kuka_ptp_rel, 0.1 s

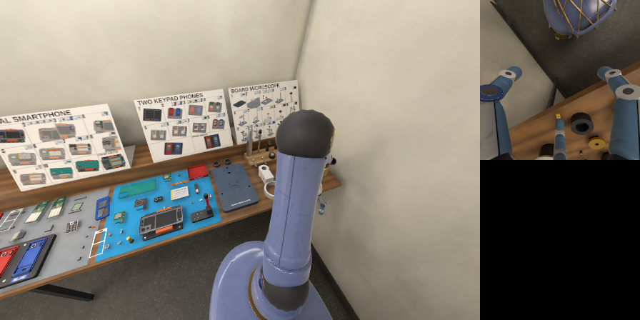R joints 14 22 -39 122 13 44 -86, 293 -278 15, -8 -2 -100, 90 43 -8, 129, tips 0 -73 147, 63 36 147, -62 35 147. Torso joints 382. Base. Camera 18 124 648, 69 -23 -69, -32 -95 0

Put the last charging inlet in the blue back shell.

PTP_REL {A1 -0.21, A2 -0.57, A3 -0.32, A4 -0.59, A5 -0.59, A6 1.05, A7 0.39}
GRIP(129.2)
